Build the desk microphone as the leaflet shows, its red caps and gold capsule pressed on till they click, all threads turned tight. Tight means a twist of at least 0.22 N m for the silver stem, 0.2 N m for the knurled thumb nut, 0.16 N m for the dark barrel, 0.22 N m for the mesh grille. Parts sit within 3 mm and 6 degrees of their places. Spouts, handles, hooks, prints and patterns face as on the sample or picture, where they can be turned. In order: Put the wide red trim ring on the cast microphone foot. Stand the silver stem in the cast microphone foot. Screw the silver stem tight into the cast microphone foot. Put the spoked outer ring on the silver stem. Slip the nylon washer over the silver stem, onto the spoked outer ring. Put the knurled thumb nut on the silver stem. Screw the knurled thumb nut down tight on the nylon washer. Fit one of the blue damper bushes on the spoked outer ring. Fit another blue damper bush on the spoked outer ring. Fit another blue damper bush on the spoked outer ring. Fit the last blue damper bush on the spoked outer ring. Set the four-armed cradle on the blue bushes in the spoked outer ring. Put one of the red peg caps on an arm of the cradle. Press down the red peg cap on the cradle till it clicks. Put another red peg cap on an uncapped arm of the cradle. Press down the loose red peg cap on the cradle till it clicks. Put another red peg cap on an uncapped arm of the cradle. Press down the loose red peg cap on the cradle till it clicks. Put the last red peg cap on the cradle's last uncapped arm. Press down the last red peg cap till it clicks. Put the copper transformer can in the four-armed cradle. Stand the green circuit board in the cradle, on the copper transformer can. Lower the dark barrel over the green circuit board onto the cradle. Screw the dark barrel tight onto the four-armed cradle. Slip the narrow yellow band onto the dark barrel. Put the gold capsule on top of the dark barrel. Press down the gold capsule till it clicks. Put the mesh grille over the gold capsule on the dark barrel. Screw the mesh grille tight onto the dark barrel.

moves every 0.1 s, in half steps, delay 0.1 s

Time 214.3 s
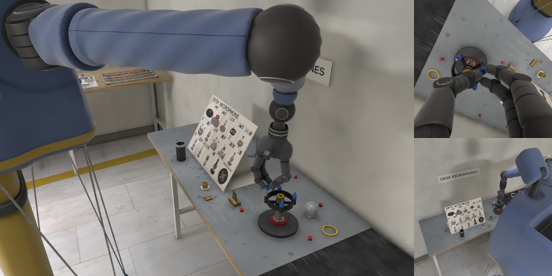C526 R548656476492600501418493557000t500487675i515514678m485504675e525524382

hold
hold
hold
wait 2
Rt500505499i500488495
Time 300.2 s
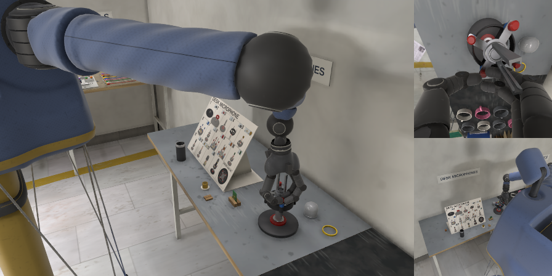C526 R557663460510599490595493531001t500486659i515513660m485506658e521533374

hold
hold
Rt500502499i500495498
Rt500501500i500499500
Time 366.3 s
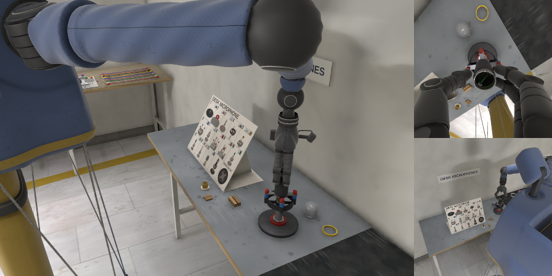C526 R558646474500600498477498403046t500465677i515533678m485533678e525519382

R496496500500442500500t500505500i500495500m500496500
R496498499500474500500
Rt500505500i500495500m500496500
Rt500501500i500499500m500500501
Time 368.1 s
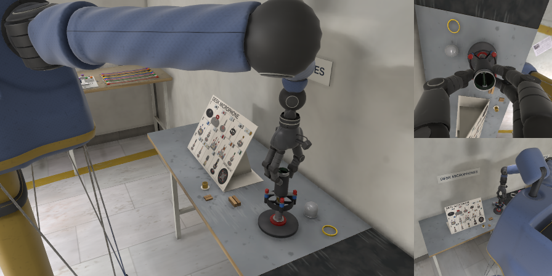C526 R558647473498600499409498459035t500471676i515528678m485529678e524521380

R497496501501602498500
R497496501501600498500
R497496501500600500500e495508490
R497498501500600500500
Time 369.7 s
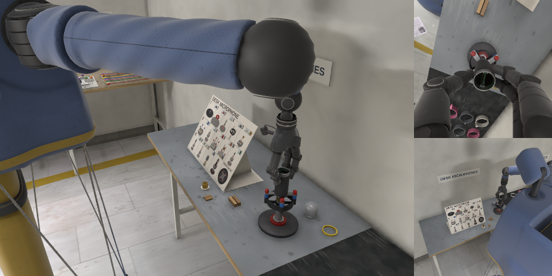C526 R557647473502600502576497565035t500471676i515528678m485529678e522528375

R499496502498590499500
R497496501498574499500
R497498501501542498500
hold
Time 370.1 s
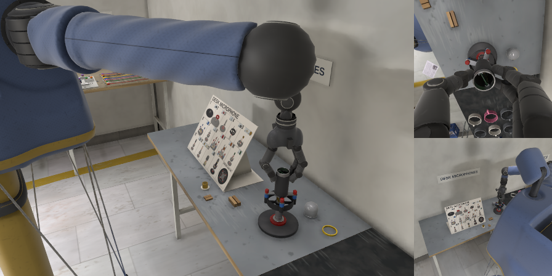C526 R557647473502600500600498507035t500470676i515528678m485528678e523529377

hold
R498496499500496500500t500512497i500492498
R498496499500488500500t500505499i500496499m500496499
R498496499500462500500t500499500i500501500m500501500e499494497
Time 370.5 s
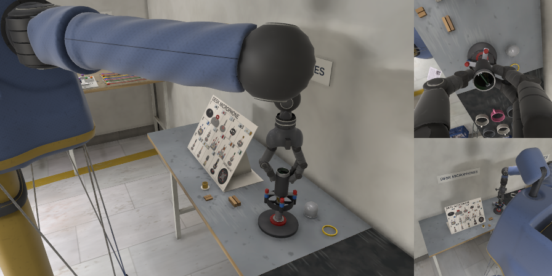C526 R557647473503600500600497501035t500470676i515528678m485528678e522529376

R498496499500434500500t500498500i500502500m500502500
R498498499500416500500t500498500i500503500m500503500
R496498499500408500500t500497500i500504500m500504500
R498496499500404500500
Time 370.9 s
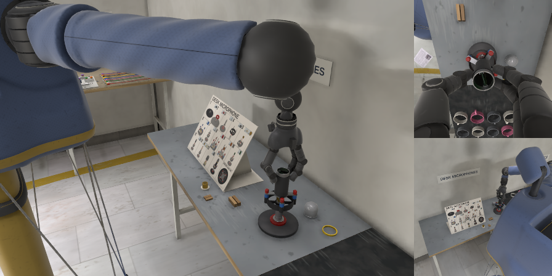C526 R558647473502600501591498542040t500467677i515530678m485530678e522528376

R498496499500404500500
R497496501500404500500i500502500e500488500
R497496501500406500500
R499496502500404500500
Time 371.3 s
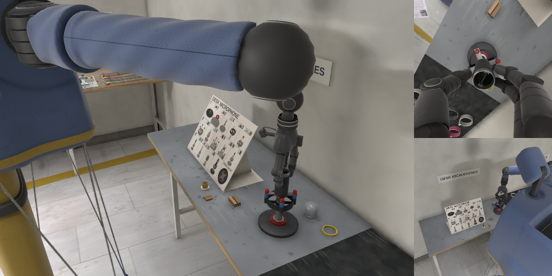C526 R558647473501600502543498590046t500465677i515533678m485533678e522528375

R498498499500404500500m500501500e501496503
R498498499500402500500
R497496501500400500500e504490506
R497496501500400500500
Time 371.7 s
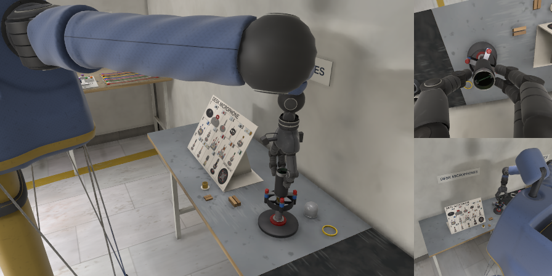C526 R558647473500600502474498597047t500465677i515534678m485534678e522526376

R499496502500402500500
R497498501500402500500e505496510
R497496503500400500500
R499496504500400500500
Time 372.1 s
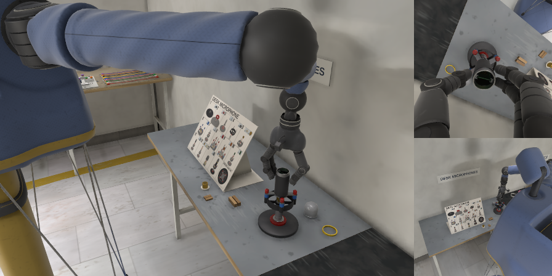C526 R558647473498600501417498555047t500465677i515534678m485534678e523524378

R499496502500400500500e505492508
R497496501500400500500
R495496502500400500500e504488506
R495498502500402500500
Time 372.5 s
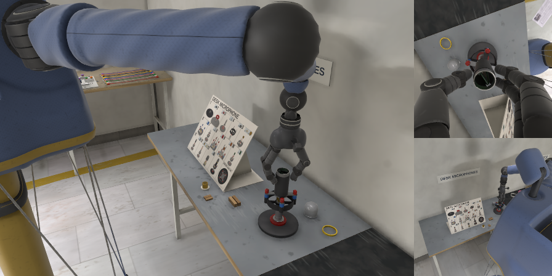C526 R558647473498600500401498485047t500465677i515534678m485534678e524522380

R497496503500402500500
R497496501500400500500e504492508
R497496501500400500500
R496496500500402500500t500502500i500499500m500499500e501490503
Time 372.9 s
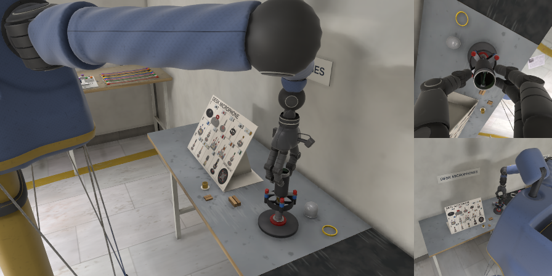C526 R558647474499600498436497424047t500465677i515534678m485534678e525520382

R494498500500406500500t500503499
R496496500500414500500t500501500
R496496500500442500500t500505500i500495500m500496500
R496496500500474500500m500496500
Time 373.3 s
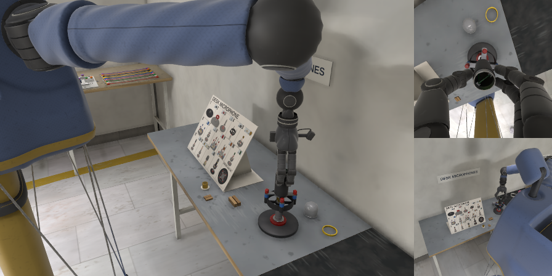C526 R558647474500600497498497400044t500467676i515533678m485533678e525519382

Rt500505500i500495500m500496500e500496500
Rt500501500i500499500m500499500
Rt500506498i500497499m500496499
Rt500511496i500493498m500493498
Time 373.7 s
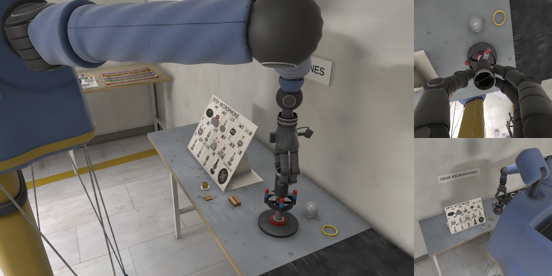C526 R558647474501600497510497401038t500469677i515529678m485531678e525518382

Rt500513496i500491498m500491498
R497496501500502500500m500491498
R497496501500524500500t500513497i500491498m500490498
R497496501500554500500
R498498499501578498500t500512496
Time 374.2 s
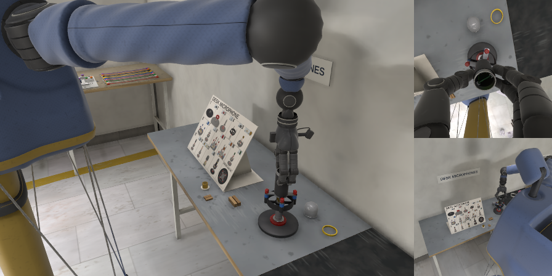C526 R558647474500600497498497400036t500471676i515528678m485530678e525518382

R498498499501592498500e499508497
R498496499500598500500
R498496499500602500500
R498498499500602500500
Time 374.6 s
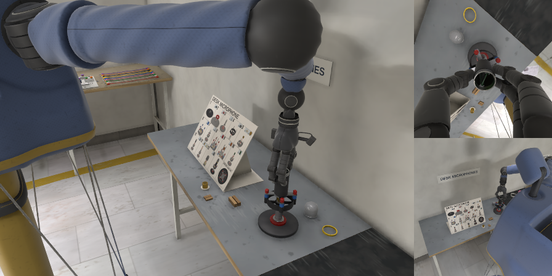C526 R558647474499600498436498423035t500471676i515528678m485530678e525520382

R497496501501602498500e495510490
R497498501501600498500
R497496501500598500500
R498496499500598500500e495510490
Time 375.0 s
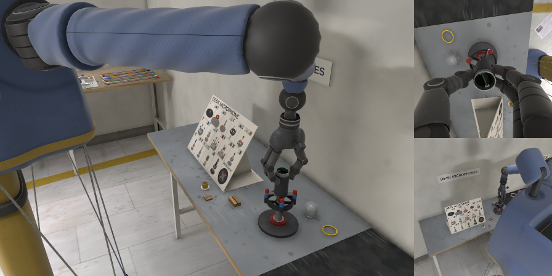C526 R558647473498600500401498486035t500471676i515528678m485530678e524522380

R497498501498598499500
R496498500498598499500
R496496500501600498500
R497496501501600498500e493508489
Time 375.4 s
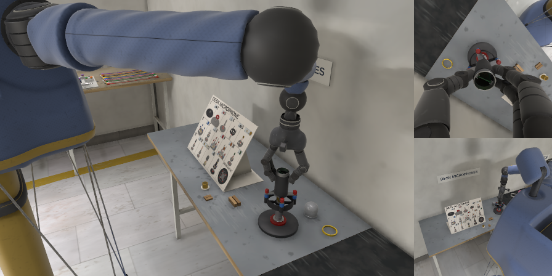C526 R558647473498600501416498554035t500471676i515528678m485530678e523524378

R497498501500598500500
R497498503500598500500
R497500503500598500500e497508497
R497502503498594499500
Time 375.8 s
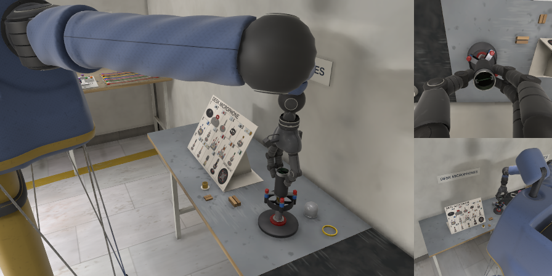C526 R558647473499600502472498596035t500471676i515528678m485529678e522526376

R497504501499584497500
R499504502501558498500
R497504501500526500500
hold
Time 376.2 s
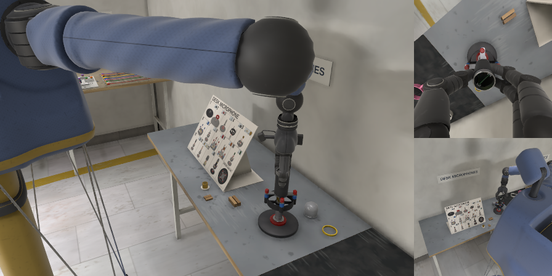C526 R558647473501600502523497597035t500470676i515527677m485529678e522527375

hold
R500504500500514500500t500516495i500491497m500490497
R498504499500530500500t500520494i500488497m500487497e499502497
R498506499500536500500m500487496
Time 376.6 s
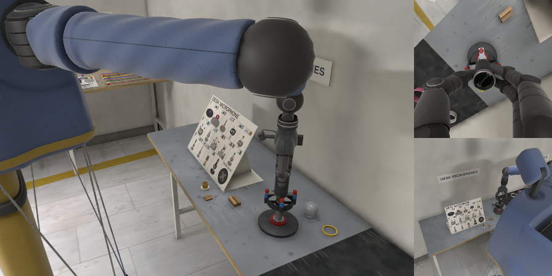C526 R558647473501600502531498595035t500470676i515527677m485528677e522528375

R498506499500536500500
R498506499500536500500
R498506499498538499500
R498506499498538499500
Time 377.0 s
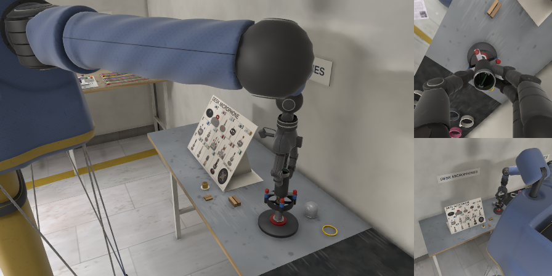C526 R557647473501600502555497584035t500471676i515527677m485528677e522528375

R497506501501538498500
R498506499501538498500
R498506499500536500500
R500506500498528499500e502496505
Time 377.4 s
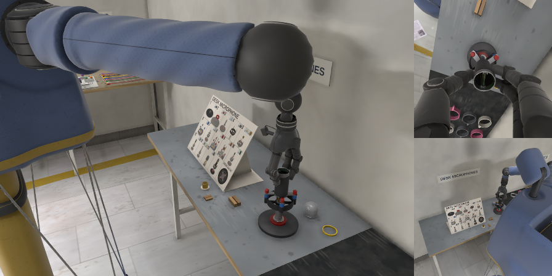C526 R557647473502600502575497566034t500471676i515527677m485528677e522529375

R500506500498520499500
R498504499500514500500
R497498501500500500500
hold
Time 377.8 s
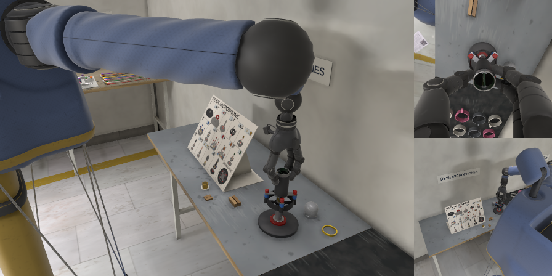C526 R557647473502600501583498556035t500471676i515527677m485528677e522528376

hold
R497498501
hold
Rt500519494m500488497
Rt500509498i500494499m500494499
Rt500499500i500500501m500500499
Rt500498500i500502500m500501500
Rt500498500i500503500m500503500
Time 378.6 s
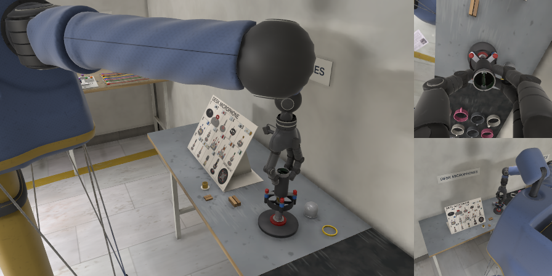C526 R557647473502600501581498558037t500469677i515528678m485529677e522528376

Rt500497499i500504499m500504500
Rt500498500
Rm500501500
Rt500499500i500501500
R497492501t500499500i500501500m500501500
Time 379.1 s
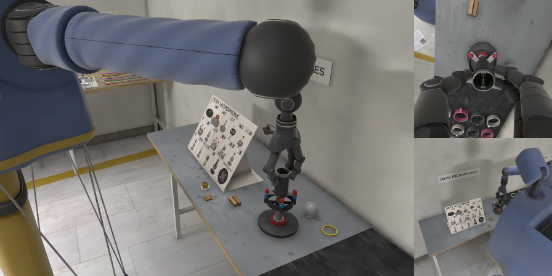C526 R557648473502600501581498558044t500466676i515532677m485533677e522528376

R497484501i500501501m500501501
R497470501
R496458499
R498454499
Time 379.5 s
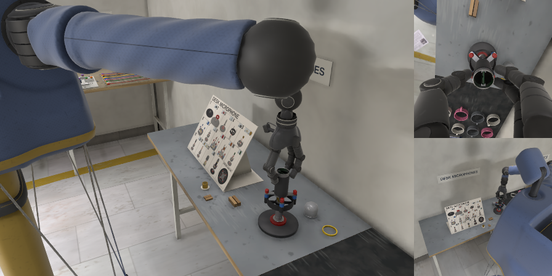C526 R557645473502600501581498558046t500465676i515534678m485534678e522527375

R497460501
R495468502e499484497
R497474503e500480500
R497482501
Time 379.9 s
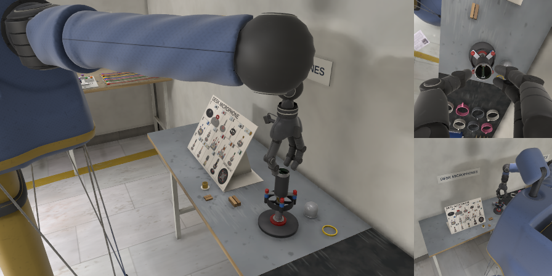C526 R557637473502600501581497558046t500465676i515534678m485534678e521525374

hold
hold
hold
R497496501t500496502i500504501m500504501
Rt500481505i500519504m500519504
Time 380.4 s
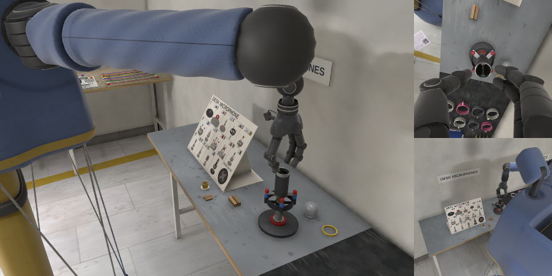C526 R557635473502600501581498558046t500465676i515534678m485534678e521523374

Rt500465505i500533504m500533504
Rt500454499i500546499m500546499
Rt500462495
Ri500525495m500525495
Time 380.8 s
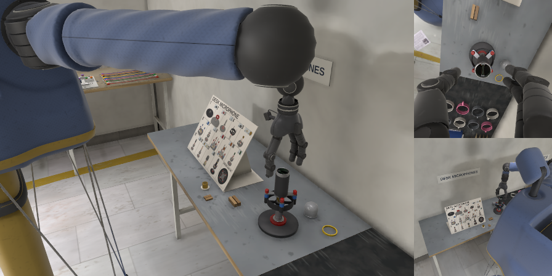C526 R558635473502600501581498558113t500431682i515566683m485566683e521523374

Rt500490497
hold
Rt500500499i500500499m500500499
R497488501t500510500i500490500m500490500e499492497
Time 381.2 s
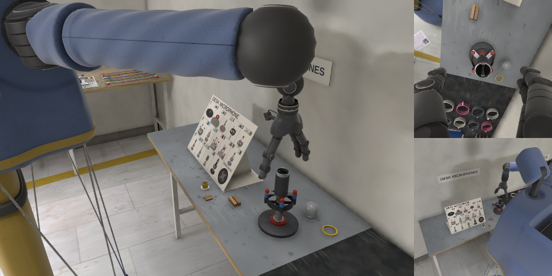C526 R558635473502600501581498558152t500408676i515590678m485590678e521523374

R497476501t500513500i500487500m500488500e498478499
R502460501t500512500i500488500m500488500e497474497
R510448497t500509500i500489500m500489500e495464496
R522446493t500506500i500488500m500488500e497460503
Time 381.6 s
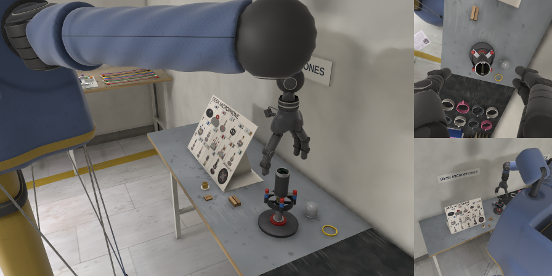C526 R558631473502600501581497558134t500421677i515577678m485578678e521519374

R533456491t500505500i500488500m500488500
R545474489t500506500i500488500m500488500
R552492487t500507500i500488500m500488500
R554506486t500508500i500488500m500488500
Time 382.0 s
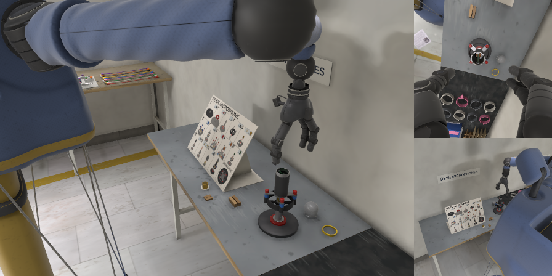C526 R565623471502600502581497558112t500429677i515563678m485563678e520513374

R552512487t500509500i500488500m500488500
R549516488t500509500i500488496m500488496
R549518488t500509500i500488491m500488491
R547524488t500510500i500487484m500487484e512504519
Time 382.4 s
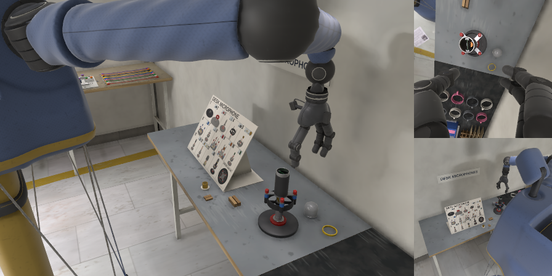C526 R577625468501600501581498558087t500439677i515548677m485548677e522514377

R543532488t500510500i500496493m500495493
R538536491t500511495i500497493m500496493
R533542491t500512488i500498495m500498495
R529546491t500512484
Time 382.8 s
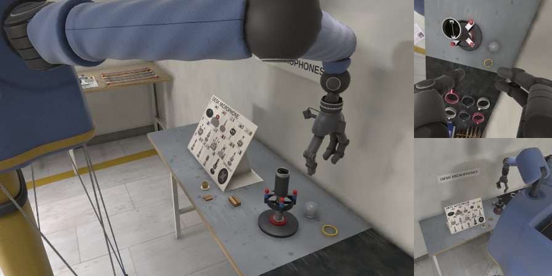C526 R587632466501600501581498558063t500452676i515537665m485537665e524516381

R526548493t500509492i500498498m500498498
R521550495t500506502i500495498m500495498
R518550496t500499501i500501500m500501500
R514552497t500500496i500501500m500501500
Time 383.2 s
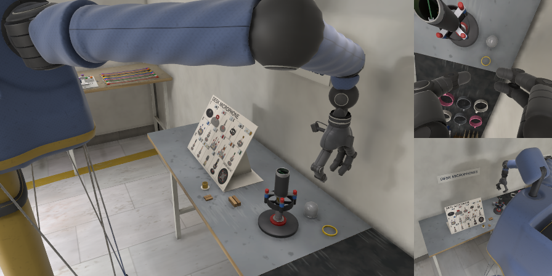C526 R593643464501600501581498558046t500465664i515533660m485533660e527520385

R512554496t500499494
R510554497t500500495m500501500
R508554496
R507554498
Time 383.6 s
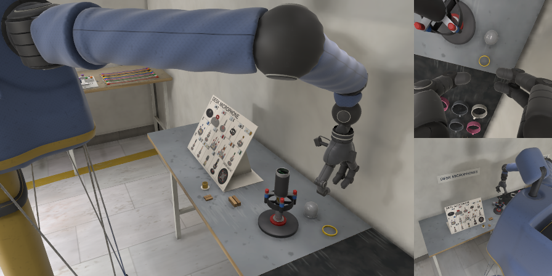C526 R597655463502600501581498558047t500464659i515534660m485534660e529525388

R505554498
R503556499e512526524
R503556499
R502554501
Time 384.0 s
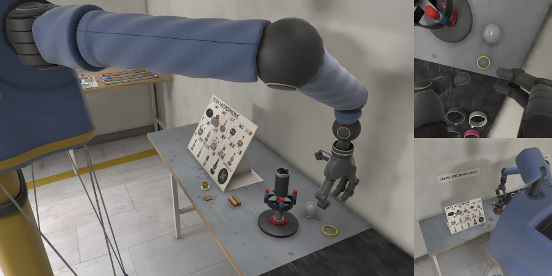C526 R598668462502600501581498558047t500464658i515534660m485534660e530530392

R501554498
R499556497
R498556499
R497548501e509528527
